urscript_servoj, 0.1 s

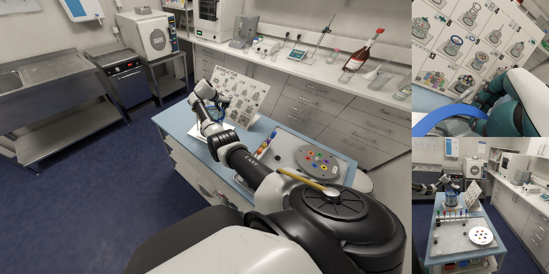R joints 53 5 42 -41 -86 78, 623 -400 162, 1 -13 -99, 15 -98 13, 6, tips 15 36 124, 23 56 125, 6 58 125, -11 43 56, -22 42 51. Torso joints 449. Base. Head -25 50. Camera 63 -36 688, 58 -27 -77, -42 -91 0
servoj([0.9228, 0.0796, 0.7288, -0.7145, -1.4925, 1.3573])
rq_move(239)
set_thumb([0.015, 0.036, 0.124])
set_index([0.023, 0.056, 0.125])
set_middle([0.006, 0.058, 0.125])
set_ring([-0.011, 0.043, 0.056])
set_little([-0.022, 0.042, 0.051])
set_torso([0.449])
set_base([0.000, 0.000, 0.0000])
set_head([-0.4368, 0.8714])

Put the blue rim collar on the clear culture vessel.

servoj([0.9200, 0.0785, 0.7179, -0.7149, -1.4831, 1.3667])
rq_move(255)
set_thumb([0.016, 0.055, 0.117])
set_index([0.021, 0.047, 0.121])
set_middle([0.005, 0.047, 0.120])
set_base([0.000, 0.000, 0.0002])
set_head([-0.4347, 0.8715])
